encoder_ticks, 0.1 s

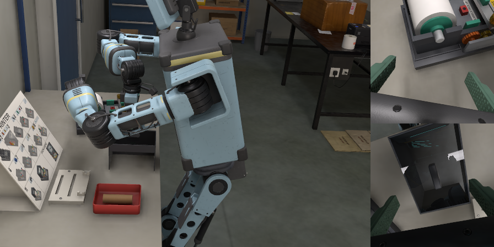R joints 106 12 -93 130 90 -88 -59, 241 -8 193, 0 -1 -100, 5 100 -1, 110. L joints 79 4 -74 81 79 -59 -39, 449 -174 153, -4 -68 -73, -96 22 -16, 110. Torso joints 488. Base. Camera 173 1577 959, -8 -90 -44, -100 6 7
3252,2183,993,3528,3069,1051,1380,110,2945,2096,1209,2973,2952,1372,1606,110,488,0,0,2048

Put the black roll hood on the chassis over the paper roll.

3251,2170,994,3529,3062,1053,1364,110,2944,2097,1209,2974,2950,1374,1608,110,488,0,0,2048
